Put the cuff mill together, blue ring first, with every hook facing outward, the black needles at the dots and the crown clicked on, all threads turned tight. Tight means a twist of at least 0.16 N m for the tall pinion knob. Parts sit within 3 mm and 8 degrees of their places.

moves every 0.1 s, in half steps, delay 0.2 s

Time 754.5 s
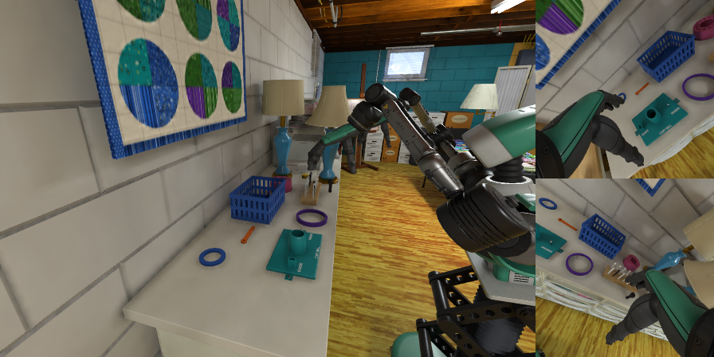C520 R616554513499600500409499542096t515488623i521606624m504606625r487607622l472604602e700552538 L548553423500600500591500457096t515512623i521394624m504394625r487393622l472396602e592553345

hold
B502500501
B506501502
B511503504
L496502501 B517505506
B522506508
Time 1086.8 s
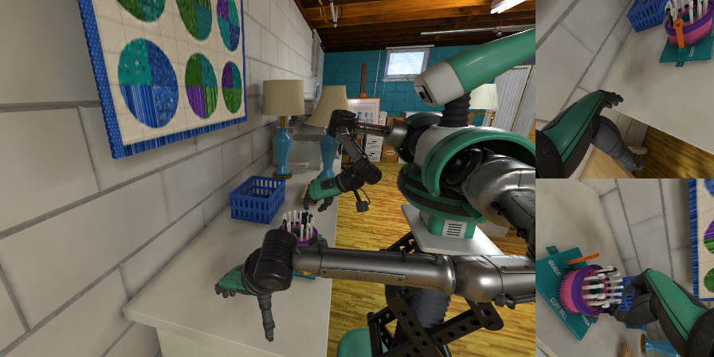C520 R537591434492584554401487505031t514516627i514581628m506544574r490541565l478539559e571530489 L492603344500600500556500417096t515517620i521389622m504388623r488388618l472391599e583543301

Ri501511497
hold
hold
hold
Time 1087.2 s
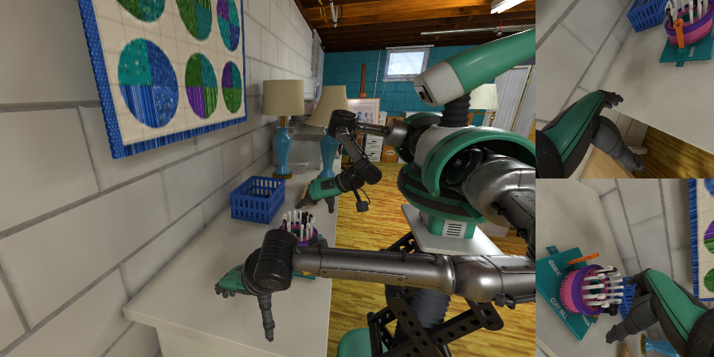C520 R537591434492584554401487505071t515488623i515605624m506543574r490540566l478539559e571530489 L492603344500600500556500417096t515517620i521389622m504388623r488388618l472391599e583543301

R506504523496502501500t500506501i500498500
R510510546490504500500t500512502i500493502
R513516571484506499500t500514500i500488501e524504581
R514520583481508496500t500512496i500485497e533504594
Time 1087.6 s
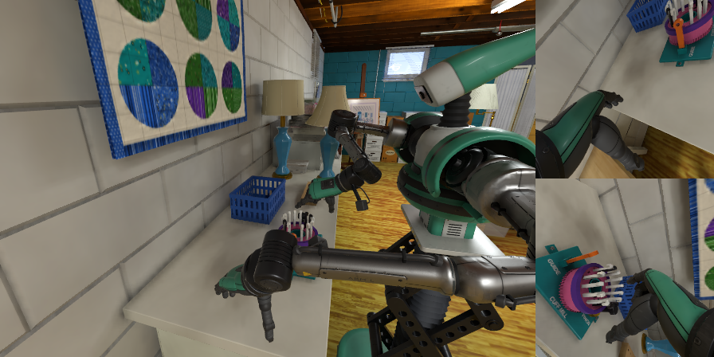C520 R539593440493586550401488507060t515497625i515601625m506543574r490540566l478539559e572531494 L492604343500600500556500417096t515517620i521389622m504388623r488388618l472391599e583543301

R517522588481508496500t500511490i500488494e545508600
R519522587481508496500t501512483i500489486e554508599
R519522587482508498500t501509487i501489486
R517522585482508498500t500511492i501490490
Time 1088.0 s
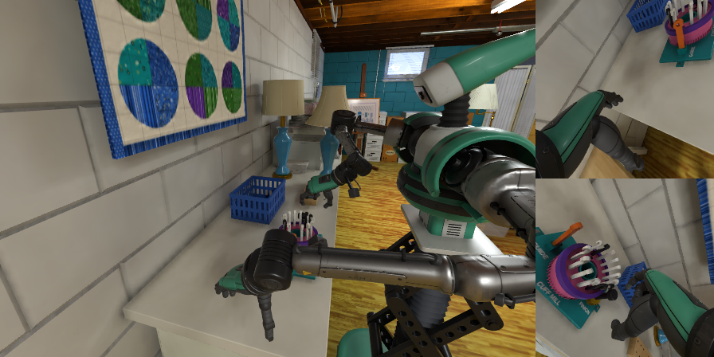C520 R542597455496592539401491513037t516511615i515584618m506543574r490540566l478539559e581532515 L492603344500600500556500417096t515517620i521389622m504388623r488388618l472391599e583543301

R517522585482508498500t500511497i501490496
R519522587482508498500t501511499i501491499
R519522587482508498500t501508499i501495499e603516575
R520522586482506498500t501505500i501495500e609512563
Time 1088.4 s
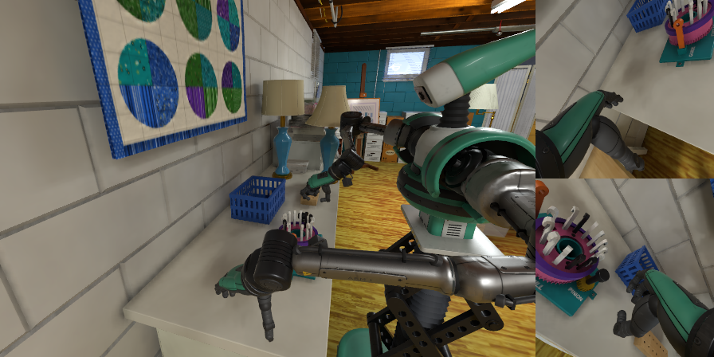C520 R546603475500597524402495520015t517526607i517569608m506543574r490540566l478539559e599536534 L492603344500600500556500417096t515517620i521389622m504388623r488388618l472391599e583543301

R520522586482506498500t499494500i500498500
R520524586481508501500t500496499i501495498m500500498r500500498l501500498
R522520585481510501500t500499500i500498500m500501500r501500500l501500500
R525522585482510503500t501503500r500500501
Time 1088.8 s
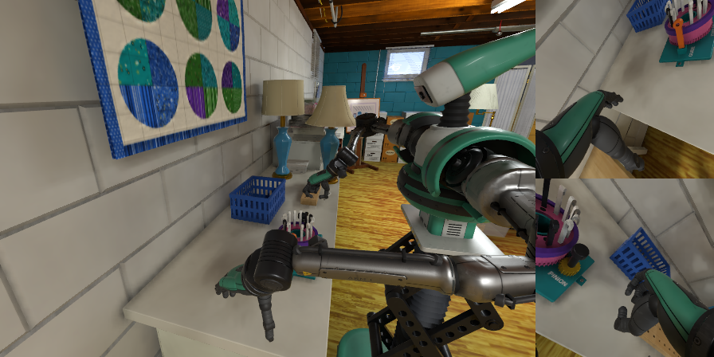C520 R550607490501599512403498525015t517524606i518565607m506543573r490540566l479539559e623540546 L492604344500600500556500417096t515517620i521389622m504388623r488388618l472391599e583543301

R529522584482510503500t501504500r500500501l500500501
R535522583483510504500t500501499i500498499
R538520580485510506500t500503499i501496498m500500498r500500498l500500498
R540520579485510506500t499500500i500499500m500500501r499500500l501500500
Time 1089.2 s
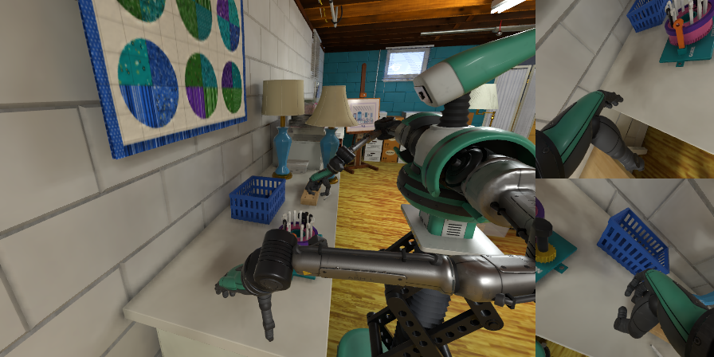C520 R557613510499600498405499533011t518528606i518563607m506544574r490540566l479539559e649544548 L492603344500600500556500417096t515517620i521389622m504388623r488388618l472391599e583543301

R540522579485510506500t500502500i500499500m500499500r500500499l500500499
R538522580485510506500t500500501i499503501m500500501r500500501l500500501e588514469
R540520579485510506500
R540520579483512507500
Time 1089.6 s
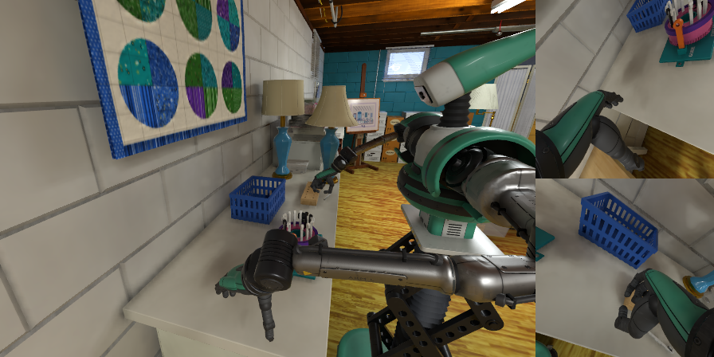C520 R565617524495599488408500538009t517530606i518563607m507543574r490540565l479539559e669547543 L492603344500600500556500417096t515517620i521389622m504388623r488388618l472391599e583543301

R542522578485512506500
R539522578486510507500
R539522578486510507500
R540522579486510507500e523498484
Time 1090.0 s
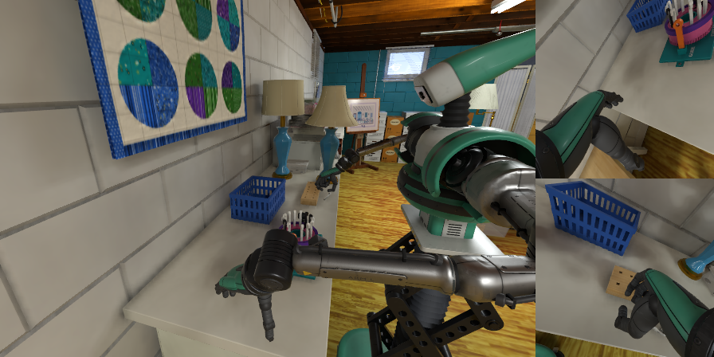C520 R574622542487596476411500546010t517529606i518565608m507544574r490540566l479539559e681547537 L492603344500600500556500417096t515517620i521389622m504388623r488388618l472391599e583543301

R541522581486510507500e520506486
R540520579487510509500e514516488
R535518568488510508500
R529514553490508507500
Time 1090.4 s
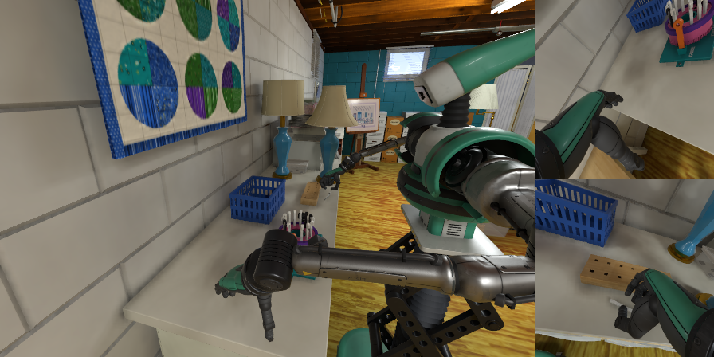C520 R583626558479592467415500553010t517529606i518565608m507544574r490540566l479539559e685547534 L492603344500600500556500417096t515517620i521389622m504388623r488388618l472391599e583543301

R518510534493504505500
R510506518497502502500
R503502508
hold
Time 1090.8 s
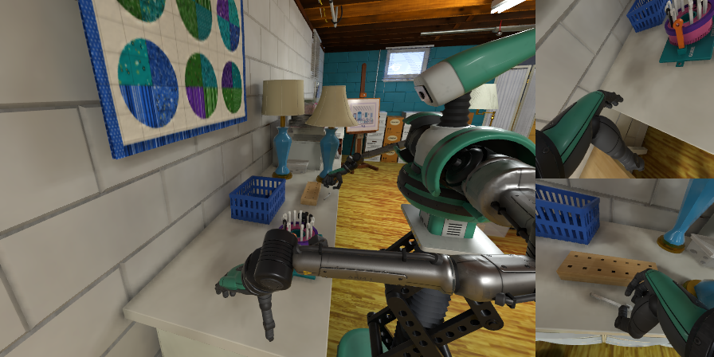C520 R586628564476590464417499555010t517529606i518565608m507544574r490540566l479539559e686551533 L492603344500600500556500417096t515517620i521389622m504388623r488388618l472391599e583543301

R500498500
hold
hold
R496512491
R491524484
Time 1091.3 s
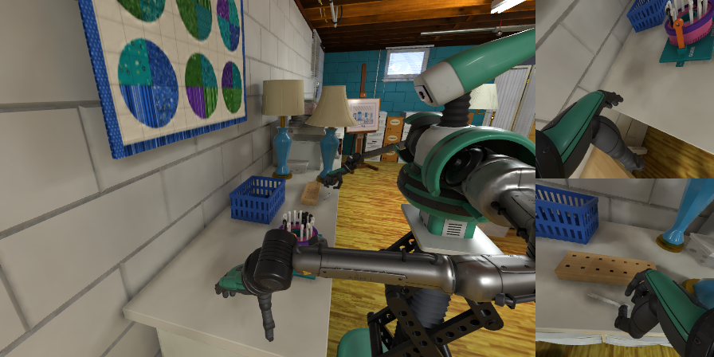C520 R586628564476590464417500555010t517529606i518565608m507544574r490540566l479539559e686551533 L492603344500600500556500417096t515517620i521389622m504388623r488388618l472391599e583543301

R489532481500498500500
R491532484
R496526491
R498520497
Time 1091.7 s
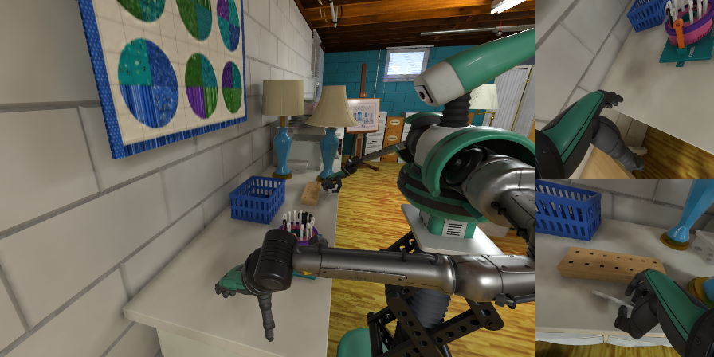C520 R584635561476590464416500554010t517529606i518565608m507544574r490540566l479539559e683551535 L492603344500600500556500417096t515517620i521389622m504388623r488388618l472391599e583543301

R500514500
R501510502
R500506500
hold
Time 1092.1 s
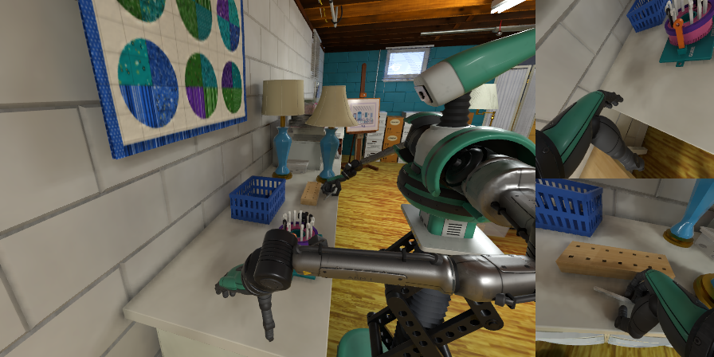C520 R584638561476590464416499555010t517529606i518565608m507544574r490540566l479539559e682552536 L492603344500600500556500417096t515517620i521389622m504388623r488388618l472391599e583543301

hold
Rt500503500i500497500
Rt500505500i501495500
R500500500
Ri501495500
Ri500495500
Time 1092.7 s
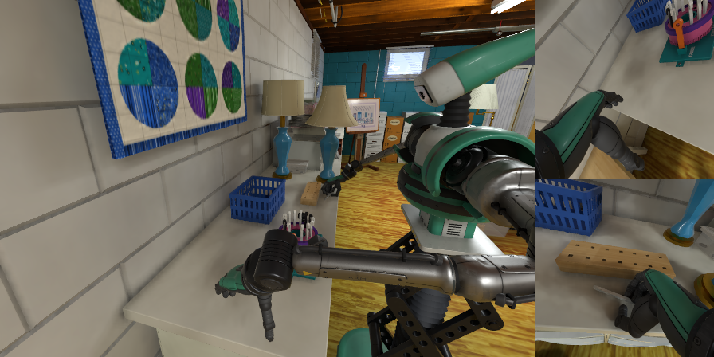C520 R584638561476590464416500555004t518533606i518561608m507544574r490540566l479539559e682552536 L492603344500600500556500417096t515517620i521389622m504388623r488388618l472391599e583543301

Rt500501500i500495500
Rt500502500i501495500
Rt500503500i501495500
Rt500503500
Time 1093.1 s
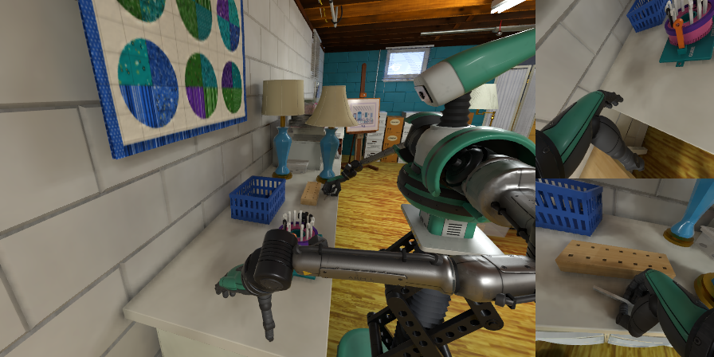C520 R584638561476590464416499555000t518535606i519556608m507544574r490540566l479539559e682552536 L492603344500600500556500417096t515517620i521389622m504388623r488388618l472391599e583543301

Rt500501499i500499499
Rt500503497i500497497m500500497r500500497l500501498
Rt500503498l501500497
Rt500502499i500497499m500500497r500500497l501500497
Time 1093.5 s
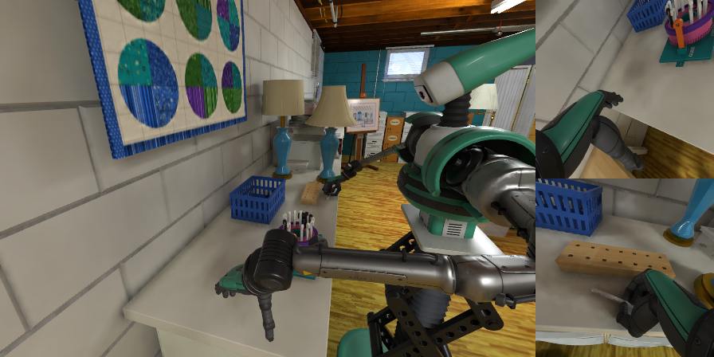C520 R584638561476590464416499555000t518536606i519554608m507544574r490540566l479539559e682552536 L492603344500600500556500417096t515517620i521389622m504388623r488388618l472391599e583543301

Rt500502500i500498499m500500497r500500497l501500498
Rm500500497l500501498
Rr500501498
hold
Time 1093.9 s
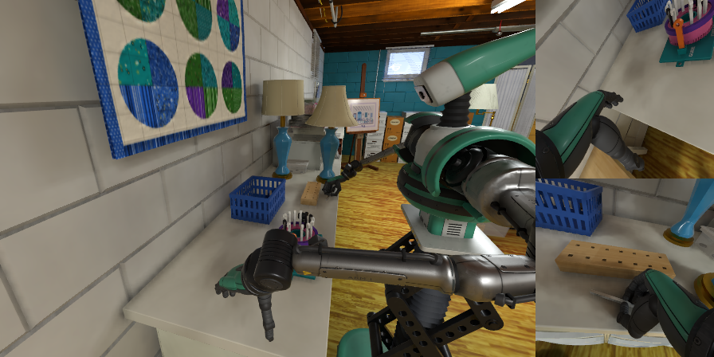C520 R584638561476590464416499555000t517536606i519553608m507544569r490540561l479540555e682552536 L492603344500600500556500417096t515517620i521389622m504388623r488388618l472391599e583543301

hold
R500498500
R500494500
R500486500
R500480500
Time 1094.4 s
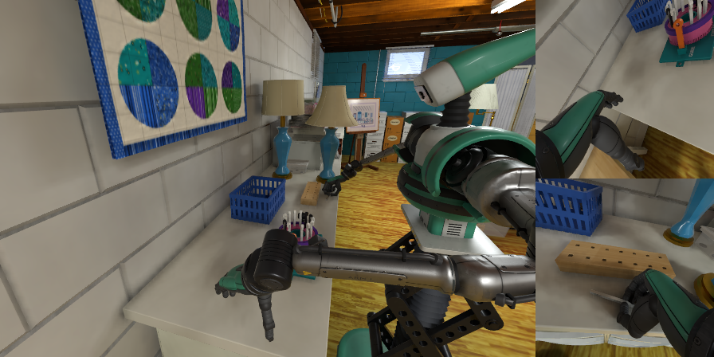C520 R584637561476590464416499555000t517536606i519553608m507544568r490541561l479540555e682552536 L492603344500600500556500417096t515517620i521389622m504388623r488388618l472391599e583543301

R502476499
R500472500
R500470500
R500478500
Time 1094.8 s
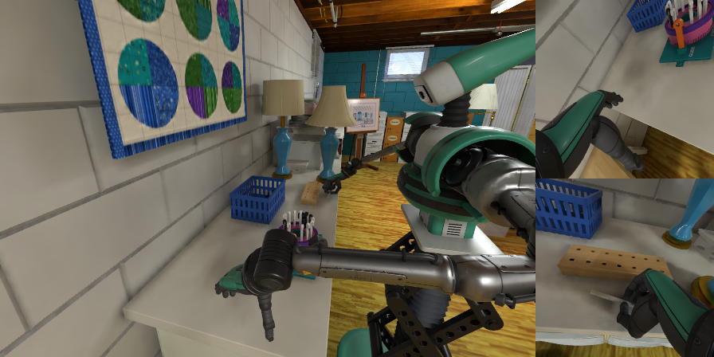C520 R584632561476590464416499555000t517536606i519553608m507544568r490541561l479540555e684550535 L492603344500600500556500417096t515517620i521389622m504388623r488388618l472391599e583543301

R500486500
hold
R500496500
hold
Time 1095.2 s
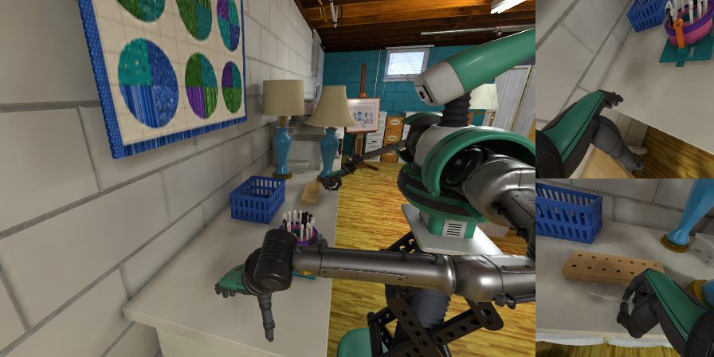C520 R584629561476590464416499555000t517536606i519553608m507544568r490541561l479540555e685549534 L492603344500600500556500417096t515517620i521389622m504388623r488388618l472391599e583543301

hold
R497478499502500499500
R493454497505498497500
R484436494515496490500e504476499
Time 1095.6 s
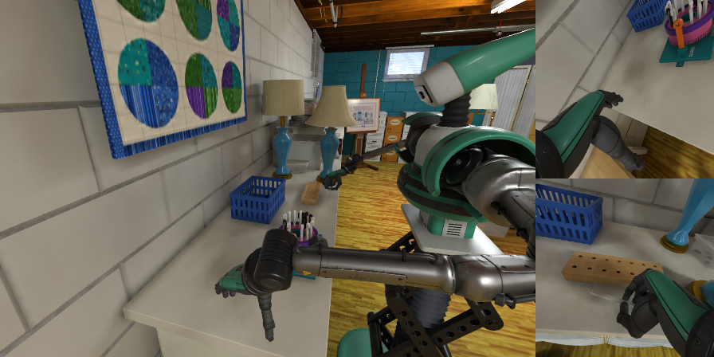C520 R584627561476590464416499555000t517536606i519553608m507544568r490541561l479540555e685549534 L492603344500600500556500417096t515517620i521389622m504388623r488388618l472391599e583543301

R474434494527492483500e495474506 Le500500500
R465448492540490480500t501503499i501497499e477476516
R462470490543490478500i501497498m500500499r500501499l500500499e469490522
R458476492546490478500t501504498i501496498m500500498r500501498l500501498
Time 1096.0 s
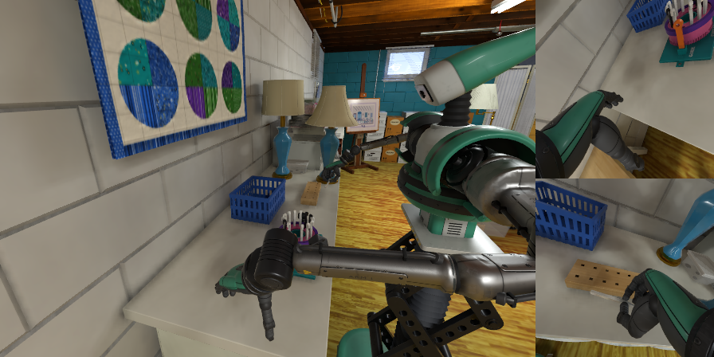C520 R580615560488597481414499550000t518536606i519553608m507544568r490541561l479540555e684544535 L492604344500600500556500417096t515517620i521389622m504388623r488388618l472391599e583543301

R459480494548490479500t500503499m500500497
R461484493548490479500t500502499i500498499m500500499
R460486491548490481500m500500501l501499501
R460486491549490483500r500500501
